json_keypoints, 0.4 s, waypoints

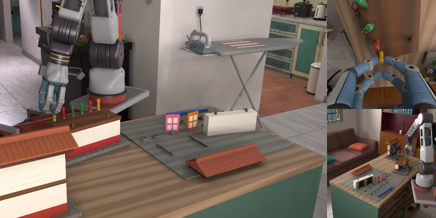R 388 -491 157, -14 -20 -97, 82 -57 0, 10, tips 19 -13 147, 18 13 147, -18 8 145, -18 -7 145. Base. Camera 1217 -1428 603, -39 86 -34, 90 43 5
{"arm": {"points": [404.9, -466.5, 273.3, 375.4, -482.5, 157.1, 400.0, -499.6, 157.1], "thumb": [18.9, -13.0, 146.9], "index": [18.4, 13.0, 146.6], "middle": [-18.4, 8.4, 144.6], "ring": [-18.4, -7.5, 144.8]}, "base": [0.0, 0.0, 0.000]}

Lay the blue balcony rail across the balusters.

{"arm": {"points": [407.5, -461.3, 300.7, 369.1, -471.1, 184.7, 410.6, -500.3, 184.5], "thumb": [18.9, -23.7, 145.9], "index": [18.4, 24.2, 146.5], "middle": [-18.4, 23.1, 145.8], "ring": [-18.4, -23.3, 146.0]}, "base": [-0.1, 0.0, 0.000]}
